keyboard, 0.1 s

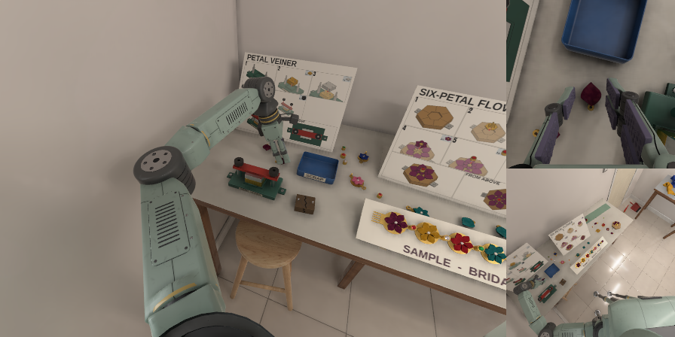R 105 525 606, 36 93 -5, -14 0 -99, 43. Base. Camera 568, 0 70 71, 100 0 0

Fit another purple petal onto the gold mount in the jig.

> f5
